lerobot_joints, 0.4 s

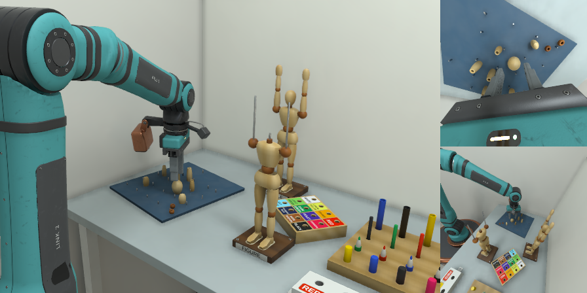R joints -22 1 114 0 66 -98, 590 214 73, -1 0 -100, -86 -50 0, 43. Camera -200 -627 577, 71 61 -34, 66 -75 2
{"j1.pos": -21.9, "j2.pos": 0.5, "j3.pos": 113.8, "j4.pos": 0.2, "j5.pos": 65.7, "j6.pos": -98.5, "grip.pos": 39}

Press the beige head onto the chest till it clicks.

{"j1.pos": -21.9, "j2.pos": 1.6, "j3.pos": 116.1, "j4.pos": 0.2, "j5.pos": 62.5, "j6.pos": -98.0, "grip.pos": 39}
